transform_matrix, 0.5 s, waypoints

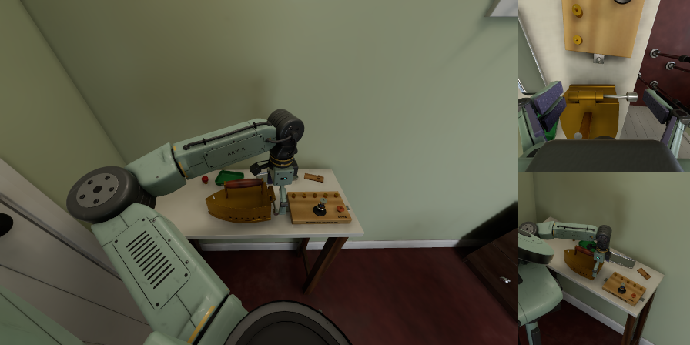R 604 112 88, 0 0 -100, -88 -48 0, 120. Base. Camera 234 31 521, 70 28 -66, 37 -93 0
matrix: 0.481 -0.877 -0.001 0.604 -0.877 -0.481 0.001 0.112 -0.001 0.001 -1.000 0.088; gripper: 0.120
base: 0.000 0.000 0.000

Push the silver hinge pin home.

matrix: 0.481 -0.877 -0.001 0.605 -0.877 -0.481 0.001 0.111 -0.002 0.000 -1.000 0.069
